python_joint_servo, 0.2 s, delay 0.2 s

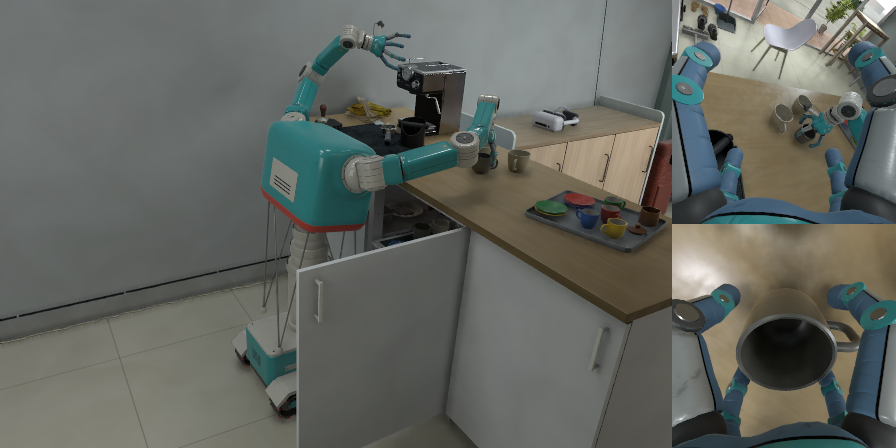R joints 103 44 -60 59 89 -107 125, 612 -214 902, 3 1 -100, 6 -100 -1, 88, tips 0 -51 124, 50 0 123, 0 50 123, -50 0 124. L joints 116 73 -40 107 -99 71 30, 491 163 1240, 84 -48 -24, 10 -31 95, 120, tips 0 67 123, 66 0 123, 0 -66 123, -67 0 123. Torso joints 224. Base. Camera -942 -1718 1618, 47 77 -43, 86 -51 3
right.servo_j([1.801, 0.761, -1.040, 1.024, 1.561, -1.873, 2.174])
right.gripper.move(0.088)
right.move_thumb(0.000, -0.051, 0.124)
right.move_index(0.050, 0.000, 0.123)
right.move_middle(0.000, 0.050, 0.123)
right.move_ring(-0.050, 0.000, 0.124)
left.servo_j([2.024, 1.279, -0.700, 1.869, -1.723, 1.246, 0.529])
left.gripper.move(0.120)
left.move_thumb(0.000, 0.067, 0.123)
left.move_index(0.066, 0.000, 0.123)
left.move_middle(0.000, -0.066, 0.123)
left.move_ring(-0.067, 0.000, 0.123)
torso.move(0.224)
base.move(0.000, 0.000, 0.000)

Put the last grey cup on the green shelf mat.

right.servo_j([1.786, 0.739, -1.049, 0.991, 1.561, -1.883, 2.159])
right.move_middle(0.000, 0.051, 0.123)
right.move_ring(-0.050, 0.000, 0.123)
left.move_index(0.067, 0.000, 0.123)
left.move_middle(0.000, -0.067, 0.123)
left.move_ring(-0.066, 0.000, 0.123)
